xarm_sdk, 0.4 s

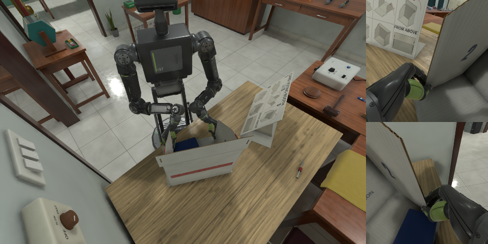R 427 -68 57, 67 15 -73, 9 -99 -12, 0, tips 20 45 122, 22 59 125, 5 57 124, -12 49 119, -27 53 109. L 430 194 58, 67 -12 -73, -9 -99 8, 0, tips 17 -44 122, 20 -56 125, 4 -56 124, -12 -52 122, -27 -53 108. Base. Camera 907 -75 939, -59 10 -80, 22 97 -5
right.set_servo_cartesian([426.7, -67.8, 56.7, -171.0, -42.5, -0.6])
right.set_gripper_position(0)
right.move_thumb(19.7, 45.1, 121.7)
right.move_index(22.4, 59.0, 125.2)
right.move_middle(4.6, 57.1, 124.0)
right.move_ring(-11.8, 48.9, 118.8)
right.move_little(-26.7, 53.4, 109.0)
left.set_servo_cartesian([430.2, 193.9, 58.3, 173.5, -42.4, -0.6])
left.set_gripper_position(0)
left.move_thumb(17.2, -44.1, 121.6)
left.move_index(19.6, -56.3, 124.6)
left.move_middle(4.1, -56.1, 124.0)
left.move_ring(-12.2, -52.1, 121.5)
left.move_little(-26.7, -53.1, 108.2)
base.move(0.0, 0.0, 0.0)

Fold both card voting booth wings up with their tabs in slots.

right.set_servo_cartesian([425.7, -66.7, 49.7, -170.5, -42.3, -0.6])
right.move_thumb(22.0, 77.7, 100.6)
right.move_index(19.3, 35.4, 113.9)
right.move_middle(4.9, 47.5, 119.4)
right.move_ring(-11.7, 48.7, 118.7)
left.set_servo_cartesian([428.2, 193.6, 46.7, 172.9, -41.6, -0.4])
left.move_thumb(19.9, -77.7, 100.1)
left.move_index(19.9, -33.4, 112.9)
left.move_middle(4.4, -46.5, 119.1)
left.move_ring(-11.6, -46.9, 119.1)
left.move_little(-26.8, -53.0, 108.2)
